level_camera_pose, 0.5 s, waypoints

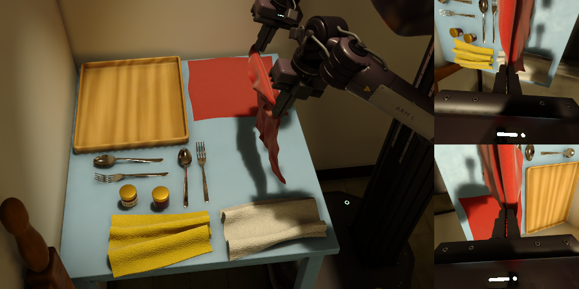R 109 753 987, -34 94 -5, -93 -34 -11, 2. L 135 753 757, -34 94 -4, 93 34 11, 2. Base. Camera 1039, 0 75 66, 100 0 0
R527688497466594495407466489002 L534688439466594496593534511002 B500500500

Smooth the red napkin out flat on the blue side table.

R527688497466594495407466489003 L534688439466594496593534511003
